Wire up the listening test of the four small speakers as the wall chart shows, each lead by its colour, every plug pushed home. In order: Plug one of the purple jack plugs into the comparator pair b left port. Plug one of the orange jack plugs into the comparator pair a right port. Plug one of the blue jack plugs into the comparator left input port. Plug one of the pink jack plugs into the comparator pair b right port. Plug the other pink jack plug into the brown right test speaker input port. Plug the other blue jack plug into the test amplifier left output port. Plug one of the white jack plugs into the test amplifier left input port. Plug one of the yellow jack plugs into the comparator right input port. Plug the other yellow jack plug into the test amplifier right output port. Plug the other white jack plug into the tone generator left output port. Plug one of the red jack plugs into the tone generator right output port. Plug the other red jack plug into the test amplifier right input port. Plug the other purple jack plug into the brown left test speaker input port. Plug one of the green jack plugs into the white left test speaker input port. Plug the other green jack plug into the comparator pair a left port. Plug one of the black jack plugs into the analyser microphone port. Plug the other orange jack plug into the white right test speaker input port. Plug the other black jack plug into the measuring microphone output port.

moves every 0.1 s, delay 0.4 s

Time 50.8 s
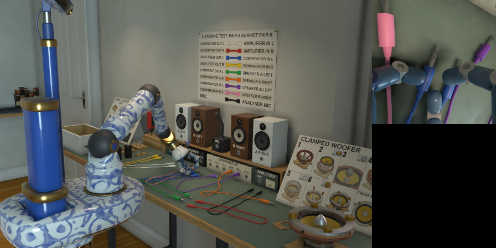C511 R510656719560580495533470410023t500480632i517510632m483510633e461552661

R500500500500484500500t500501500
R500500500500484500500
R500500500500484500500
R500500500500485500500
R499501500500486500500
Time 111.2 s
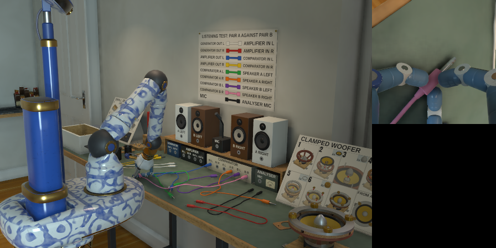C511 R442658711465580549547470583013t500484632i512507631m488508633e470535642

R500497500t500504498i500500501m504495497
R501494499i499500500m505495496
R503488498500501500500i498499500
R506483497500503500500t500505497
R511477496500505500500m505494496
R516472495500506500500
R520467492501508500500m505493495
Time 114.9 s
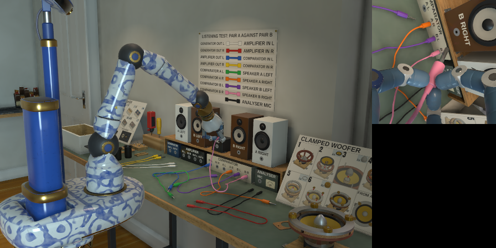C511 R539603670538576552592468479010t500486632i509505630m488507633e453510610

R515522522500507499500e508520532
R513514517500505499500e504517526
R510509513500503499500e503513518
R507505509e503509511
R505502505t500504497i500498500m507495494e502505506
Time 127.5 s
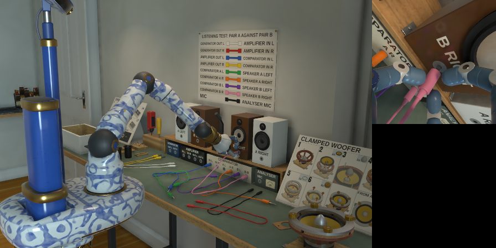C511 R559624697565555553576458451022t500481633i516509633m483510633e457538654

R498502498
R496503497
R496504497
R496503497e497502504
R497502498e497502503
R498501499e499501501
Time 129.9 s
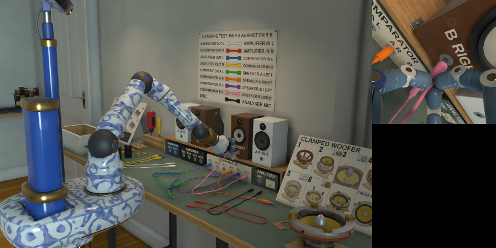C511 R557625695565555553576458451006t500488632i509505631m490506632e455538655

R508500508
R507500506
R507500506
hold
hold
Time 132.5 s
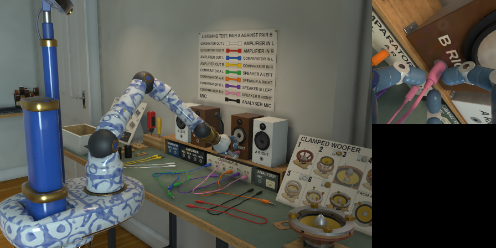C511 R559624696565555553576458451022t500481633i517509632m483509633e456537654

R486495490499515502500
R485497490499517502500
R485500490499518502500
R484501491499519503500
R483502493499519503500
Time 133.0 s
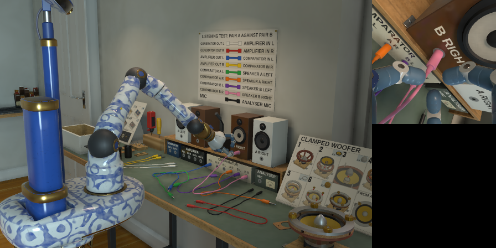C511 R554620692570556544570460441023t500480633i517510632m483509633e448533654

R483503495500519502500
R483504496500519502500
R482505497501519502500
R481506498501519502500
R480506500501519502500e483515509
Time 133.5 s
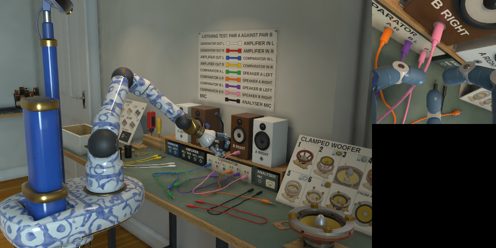C511 R545620686577561519549462421023t500480633i517510632m483509633e433534659

R480506501501518502500e487514508
R481507499502518502500e489515508
R481507500502519503500e491515508
R481507500501519503500e494514508
R481507500501518502500
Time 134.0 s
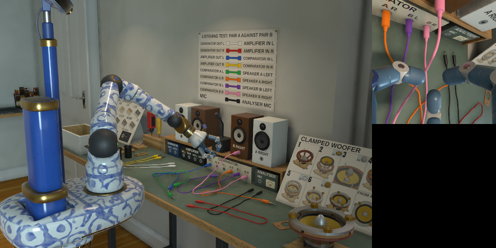C511 R535623684577564493521466408023t500480633i517510632m483509633e421542665

R481507500502518502500
R481507500502518503500
R481507499502518503500
R481506499502518503500
R482506499501518503500
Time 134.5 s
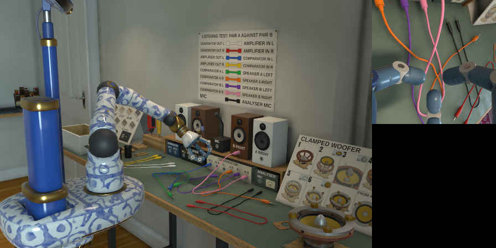C511 R524627683568568471490469405023t500480633i517510632m483509633e416550669

R482507499501518503500e506514506
R482507499502519503500e504517507
R482506499502519503500e504518507
R483507499502518503500e504517506
R483507499502518503500e505518506
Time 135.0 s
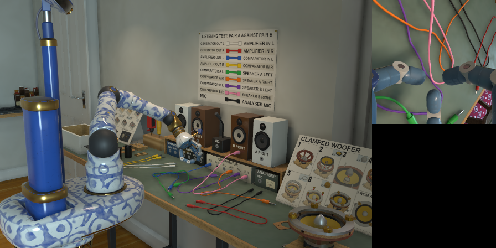C511 R513631682551572453460472413023t500480633i517510632m483509633e417555672

R482507499502518503500e504517505
R482507499502518502500e504517505
R482507498502519503500e505516504
R483507498502519503500e503524505
R485507497502518502500e500534506
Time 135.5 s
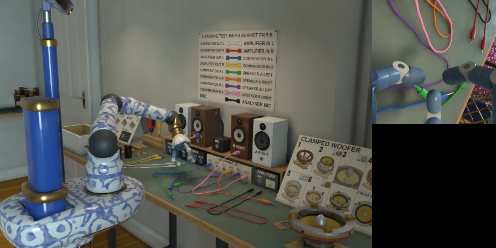C511 R502635681530576442434472430023t500480633i517510632m483509633e418565675

R487507497502517502500e501540505
R489507497502514502500e502536503
R491507496502512502500
R494505496501509502500
R497505496501507501500
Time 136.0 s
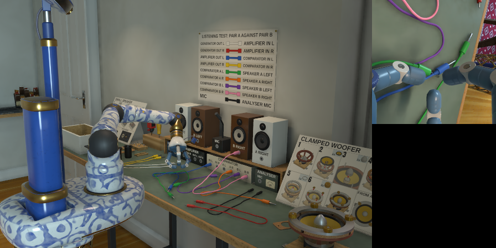C511 R492639680506579438415472455023t500480633i517510632m483509633e419577678

R499505497e501521499
R499503497500502500500e500515499
R500502498
hold
hold
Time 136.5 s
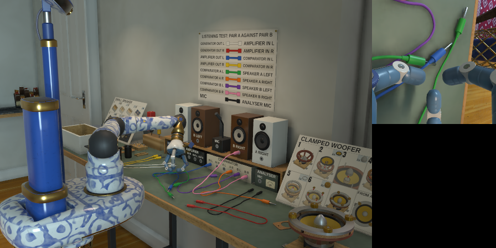C511 R487642678492580441409470472023t500480633i517510632m483509633e419591679

hold
R499501496
R498502491
R497505485
R495507480
R494509477
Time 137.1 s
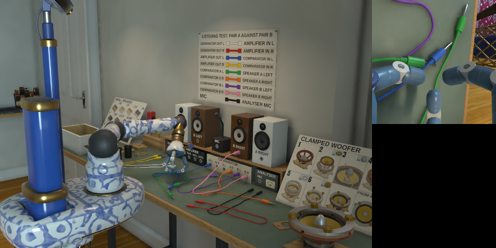C511 R487644678491580441408470474023t500480633i517510632m483509633e420595679

R494511476
R496511479e490512497
R497510485
R498507491
R499505496
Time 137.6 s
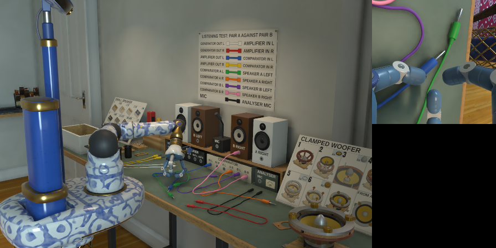C511 R485647669491580441408470474023t500480633i517510632m483509633e414597678

hold
R500501500
hold
hold
R500502500
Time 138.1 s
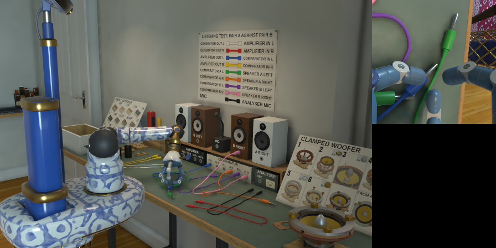C511 R483652662491580441408470474023t500480633i517510632m483509633e411601677

R500505500
R500508500499501501500
R500510500e504498501
R500508502500500500500e501495501
R500504504e500493501
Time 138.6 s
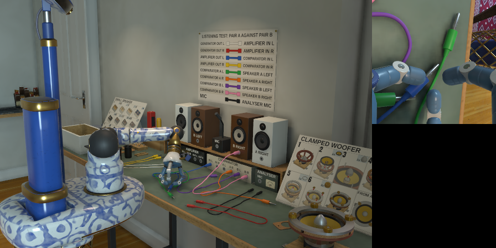C511 R483653662491580441408470474023t500480633i517510632m483509633e411602677

R500502507e502496501
R501501508e503497501
R501502506
R500502503
hold
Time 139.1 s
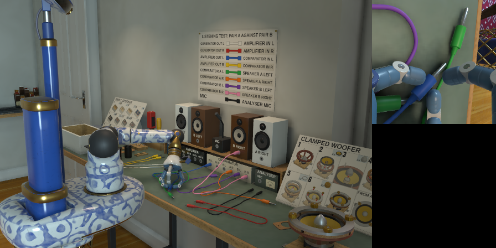C511 R483656663490580440408469475023t500480633i517510632m483509633e412601677

Rm499500500
hold
hold
R500501500
Rt500503500i498499500m502498500
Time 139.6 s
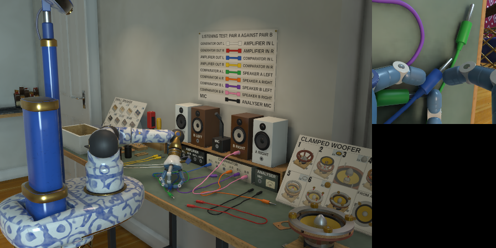C511 R483657665490580441408470475022t500481633i517510632m484510633e413600677

Rt500505500i496498500m504497500
hold
Rt500504500i496498500m504497500
Rt500499500i496498500m500499500
Ri496497500m499500499
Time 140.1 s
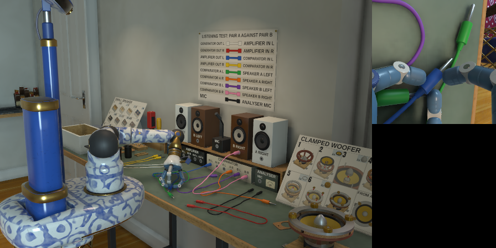C511 R483657665490580441408470475021t500482633i516509632m484509633e413600677

Ri496497500
Ri496497500
Ri499500500m500499500
Rt500503499i497499498m503498499
Rt500504498i496498496m505497497
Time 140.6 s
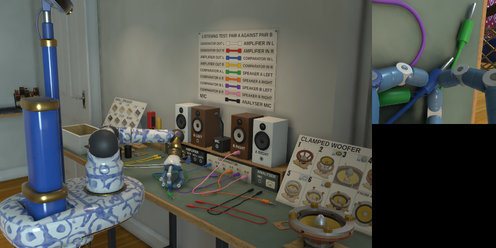C511 R483657665490580441408470475014t500484633i511506633m486509633e413600677

hold
hold
Ri497498499
hold
hold
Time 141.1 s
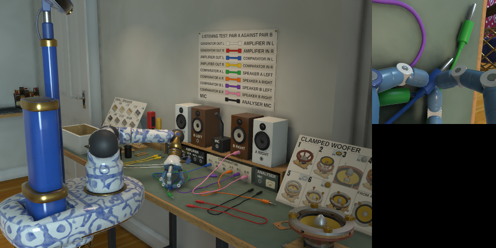C511 R483657665490580441408470475011t500484632i508505631m487509632e413600677

R501500503t500505497i496498498m507495496
R501499506i495497497m507495495
R501498510t500506497
R502496513500499500500t500504498i497498499m505496497
R503493517500497500500
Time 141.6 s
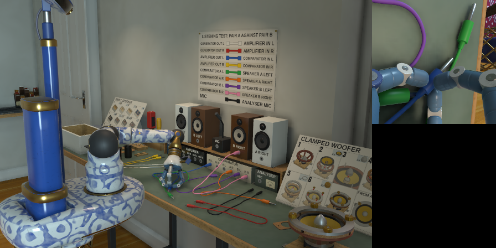C511 R483657665490580441408470475010t500484632i507504630m487509632e413600677

R503490518500495500500m505496496
R503488519500492499500
R502487520500489499500
R502485519500487500500
R502484516499485500500e492496499
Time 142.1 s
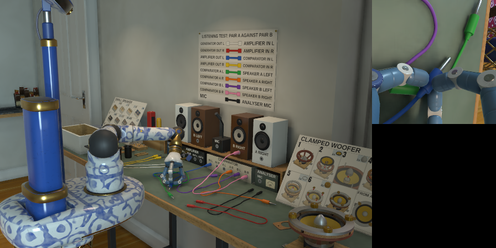C511 R484655672492580440409469472009t500485633i505503630m487509633e415598678

R502484514499483500500e490498499
R502483514499482500500
R502483514500482500500
R502483513500482499500
R502483513499482499500
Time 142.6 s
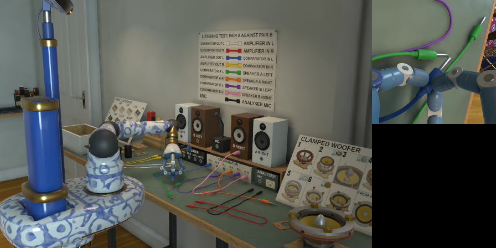C511 R486647682507579439418470452009t500485633i505503630m487509633e413595678

R502485514499482500500
R502488515500482500500
R502491516500481499500e487501497
R502495517499482499500
R503498518499482499500
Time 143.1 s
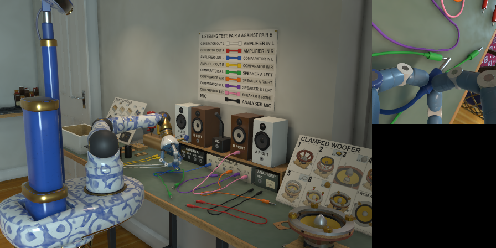C511 R488638690527578444439469427009t500485633i505503630m487509633e406591677

R503501519500482499500
R503505520501482499500
R503507521501481499500t500505497i498499499m506495496
R503507520500481499500t500506496i497498498m507495495
R503507520500482499500
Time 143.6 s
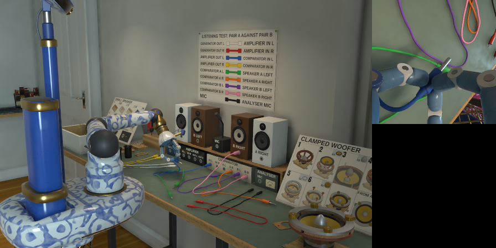C511 R490635700545577455467468411009t500485633i505503630m487509633e400590675

R504507520501482499500
R504507521501482499500e493505497
R503507520500482499500m507494494
R504507520500481499500
R504507520501481499500
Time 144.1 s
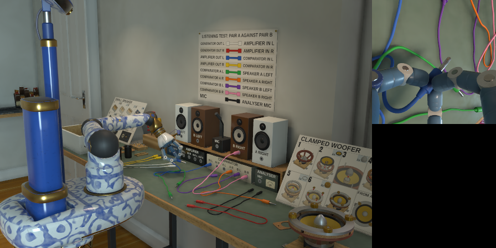C511 R492639712559576473498468405009t500485633i505503630m487509633e396591674

R504507520501482499500
R503508520500482499500
R504507521500481499500
R504507521501481499500
R504508520501482500500e503494502
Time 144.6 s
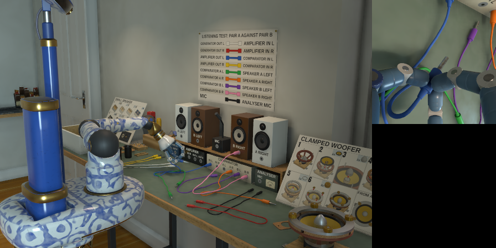C511 R494642724565576495530468410008t500485633i505503629m488509633e393592673

R504507520500482500500e506494503
R505507520500481499500
R505507520501482499500i496500498m506493495
R506507520501483500500
R508507520500485500500
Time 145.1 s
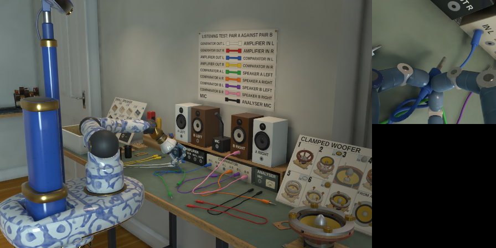C511 R496647736564575517558467426008t500485633i505502629m488509633e394589673

R509506518501488500500
R508506516501490500500
R508504513501493500500
R508503511500495500500i498499499m505492495
R506502507t500505497i499499500m504493496
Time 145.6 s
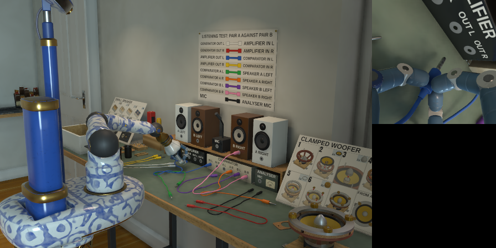C511 R499651747557574535577466447008t500485633i504503629m488509633e401584675

R504502504t500504497i500500501m503493497
R502500502
R501500501
hold
hold
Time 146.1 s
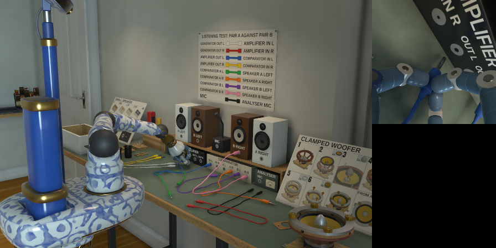C511 R503653753554574540582465454008t500485633i504503629m488509633e409583677

R499498499
R498496498e496499499
R496493497e494498499
R495490496e493492498
R495488495e491492497
R496489493501502499500
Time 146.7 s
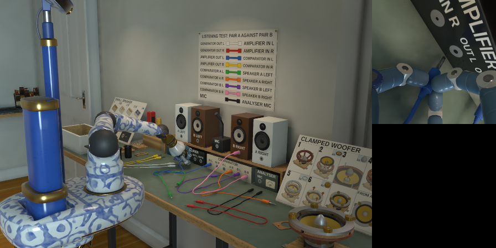C511 R503653754554574541582466454008t500484633i505503630m487509633e410584678

R498491494502504497500
R501494494503507495500
R504498494503510493500
R506501494504512492500
R508502495505513491500t500506496i499499499m504492495
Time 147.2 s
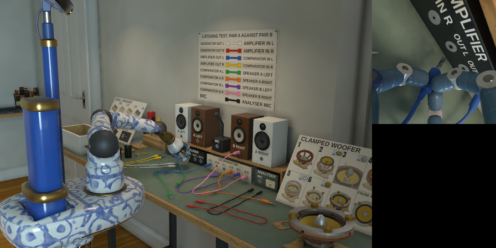C511 R501648751555573541581466453008t500484633i505503630m487509633e405581676

R508503495505513490500i498498498m505492495
R507504496505512491500
R506506496504510493500m505491495
R504508497503506495500i499500500m504492496
R503509498502503497500t500505497i500501501m503493496
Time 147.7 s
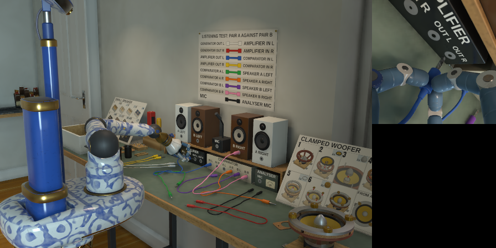C511 R504646748570563534566460437008t500484633i505503630m487509633e399592675

R501510500501502498500i501501501
R500510500m504493496
R500509500t500504498i502500501m502495498
R500507500
R501505500
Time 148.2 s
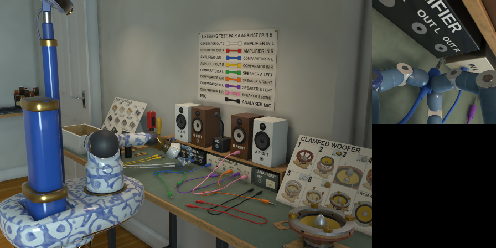C511 R507650746581553526552458425008t500484633i504503629m487509633e399608673

R500504500
hold
hold
hold
Rt500502499m501498499
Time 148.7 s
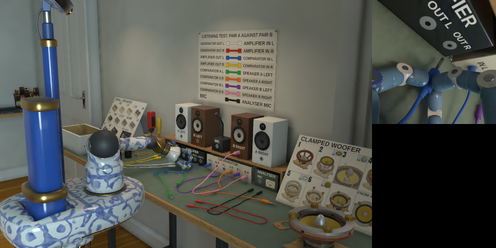C511 R507654746582552526550458425009t500484633i506503630m487509633e400611672

Rt500499500m501500500
Ri501501500m499501500
Rt500498500i502501500m498501500
Rt500498500i503502500m497501500
Rt500496500i509505501m495502500
Rt500498499i509505501m497501499
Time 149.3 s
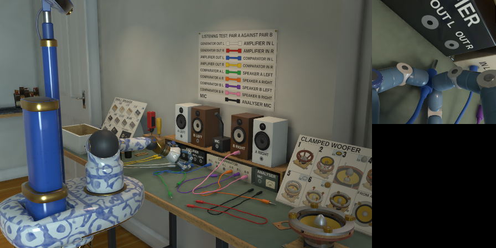C511 R507655746582552526550458425010t500484634i506503631m487509633e400612672

Ri507505501m498500499
Ri504503501
hold
hold
hold
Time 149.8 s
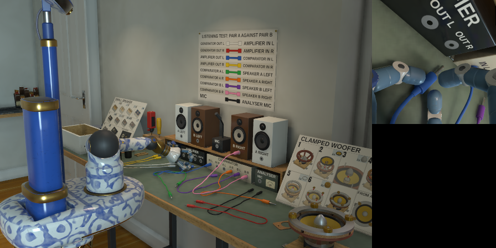C511 R507655746582552526550458425021t500480633i514508631m483511633e400612672

R499499499
R496497498
R490493496
R483490495i500500501
R480488494
R480487494
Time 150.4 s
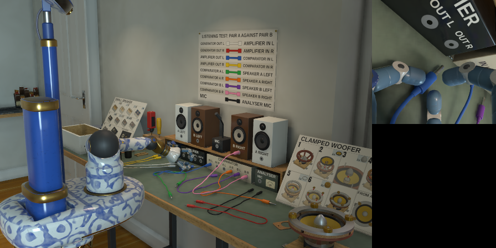C511 R506654746582552526550458425023t500480633i517510632m483510632e399612672

R483488494
R488492495
R493496498
R498498499
hold
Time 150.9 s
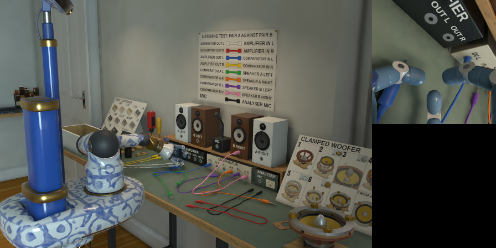C511 R497649743582552526551458425023t500480633i517510633m483510632e390608669

hold
hold
R499499500499499501500
R498498501499498503500
R496497501498498504500
R494496500498497506500
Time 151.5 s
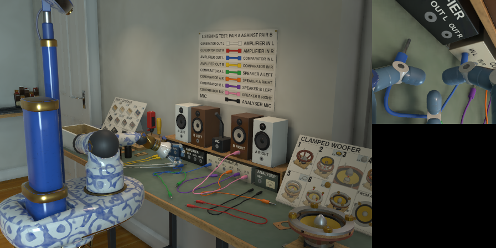C511 R495647742582552526550458425023t500480633i517510633m483510632e387607668

R492495500497495508500
R490493501496494510500
R489493502495494511500
R489494502494493512500
R490495503495493512500
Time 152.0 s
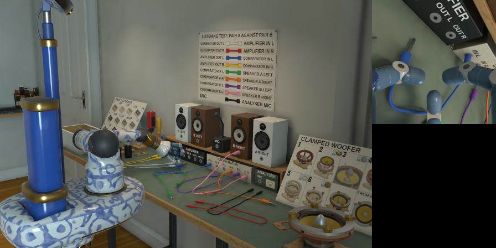C511 R493646743577557527556459428023t500480633i517510633m483510632e386600669

R492496503496494510500
R495498502496496508500
R496499502497497506500
R499500502498498504500
R500501501
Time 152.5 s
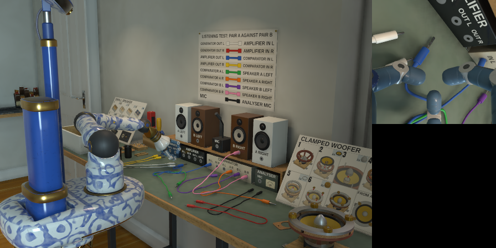C511 R486643744561573530571466439023t500480633i517510633m483510632e389582671

hold
hold
hold
R503501502500499500500
R507503504500497500500
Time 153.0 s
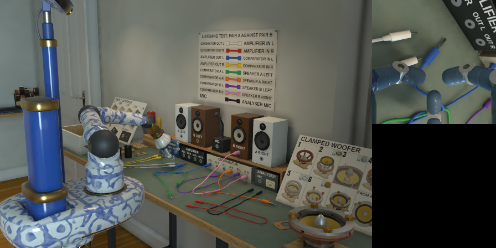C511 R485643745552580529577470444023t500480633i517510633m483510632e394576672

R512506507500495500500e513501505
R515508509501494500500e517503507
R518510511501493500500e521502507
R519511511501492500500e524500507
R516511509501494500500e521502506
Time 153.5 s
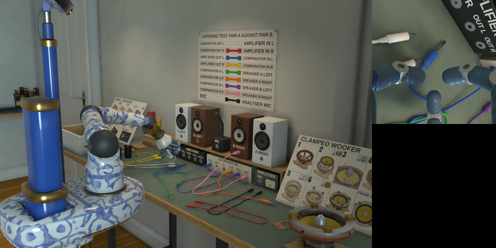C511 R487644746552580530579470447023t500480633i517510633m483510632e395576673

R511509507500496500500e515504504
R506507505e509503502
R503505502e506502502
Re502502501
hold
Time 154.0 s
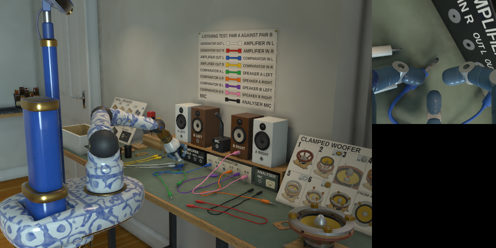C511 R495650752548580537584470456023t500480633i517510633m483510632e406578676

hold
hold
R500503500
R500506500
R500508500501500500500
R499509500
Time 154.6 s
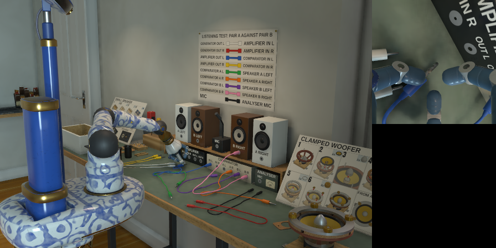C511 R497652753547580537585470457023t500480633i517510633m483510632e409579677

R498507498
R496505497
R494502496
R494501495
R496501496
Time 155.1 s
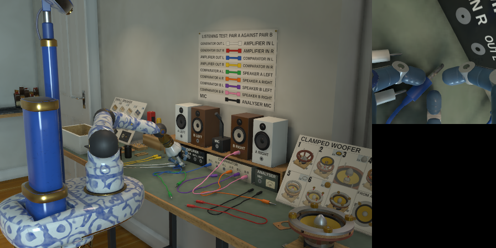C511 R496656753547580538585470456023t500480633i517510633m483510632e409581677

R497502498
hold
hold
hold
R500501500
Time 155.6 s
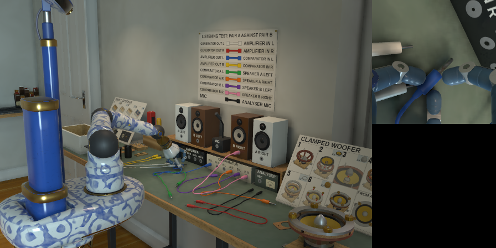C511 R494657751547580538585470456023t500480633i517510633m483510632e406580677

R500502500
hold
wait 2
R500501500
R500502500m500500501
hold
